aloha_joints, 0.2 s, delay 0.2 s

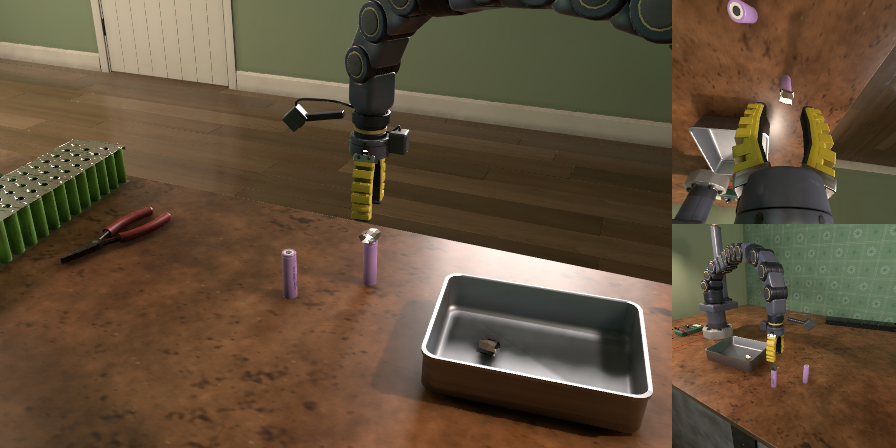R joints 5 25 12 7 -6 26 -35, 524 -213 124, 1 1 -100, 13 -99 -1, 40. Camera 237 513 486, 37 -81 -45, -91 -42 0
[0.092, 0.435, 0.209, 0.115, -0.100, 0.451, -0.605, 0.45]

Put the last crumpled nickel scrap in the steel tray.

[0.070, 0.457, 0.230, 0.113, -0.083, 0.432, -0.501, 0.43]
